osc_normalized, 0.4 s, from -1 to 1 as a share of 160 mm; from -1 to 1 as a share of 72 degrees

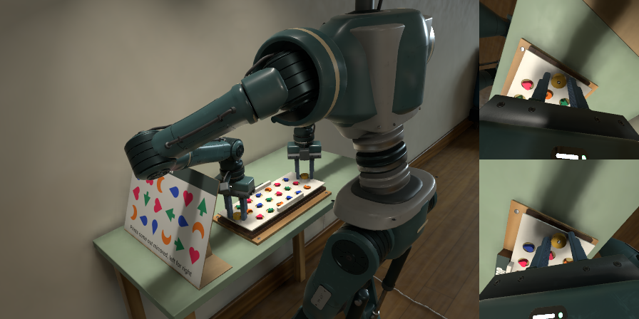R 314 -161 53, 1 -1 -100, -79 -61 0, 35. L 321 163 56, 0 0 -100, 95 32 0, 35. Base. Camera -373 764 628, 68 -62 -40, -70 -71 -9

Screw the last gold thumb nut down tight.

[-0.004, -0.003, 0.000, -0.001, 0.004, 0.640, 0.36, 0.001, 0.000, 0.002, 0.000, 0.001, 0.471, 0.36, 0.000, 0.000, 0.000]
